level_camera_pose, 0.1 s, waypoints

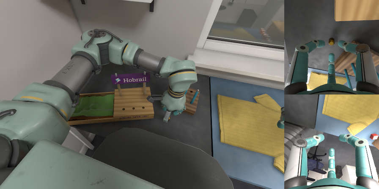R 396 308 126, 0 100 0, 87 0 -49, 44, tips 0 -30 147, 26 15 147, -26 15 147. L 119 500 282, 0 100 0, -55 0 84, 40, tips 0 28 146, 24 -14 146, -24 -14 146. Base. Head 19 52. Camera 558, 0 79 61, 100 0 0
R599577281500600500587500451044t500500500i500500500m500500500 L530625321500600500445500584040t500500500i500500500m500500500 B500500500 E500500

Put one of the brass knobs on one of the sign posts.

L530625321500600500445500583036t500496500i497501500m503502500 E498499
